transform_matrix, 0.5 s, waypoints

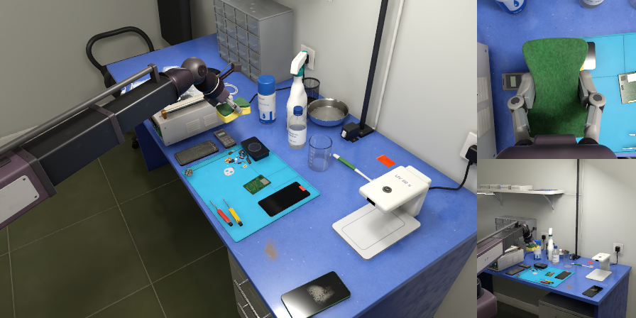R 907 304 184, 58 0 -82, 0 -100 0, 41. Camera 486 -545 791, 33 68 -66, 86 -50 -8
matrix: 0.815 0.004 0.579 0.907 0.005 -1.000 -0.001 0.304 0.579 0.004 -0.815 0.184; gripper: 0.041

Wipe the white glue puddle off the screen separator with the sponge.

matrix: 0.814 -0.001 0.580 0.849 0.002 -1.000 -0.005 0.416 0.580 0.005 -0.814 0.184; gripper: 0.040
